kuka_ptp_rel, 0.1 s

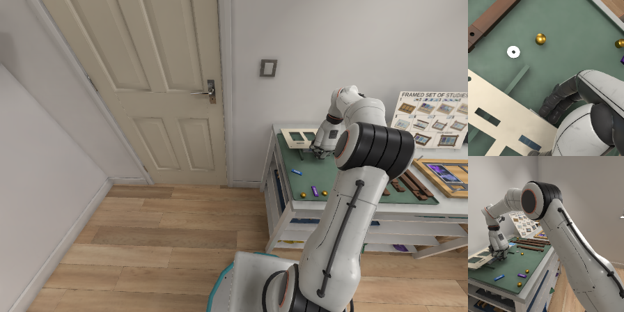R joints 16 34 70 -26 90 129, 727 -193 46, 60 9 -80, -79 -12 -60, 60, tips 22 26 176, 34 107 178, 9 107 177, -14 57 93, -31 56 85. Torso joints 340. Base. Camera 22 168 609, 70 10 -71, 15 -99 0

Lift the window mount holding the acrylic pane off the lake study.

PTP_REL {A1 -0.23, A2 0.98, A3 -1.54, A4 -0.29, A5 0.73, A6 -0.06}
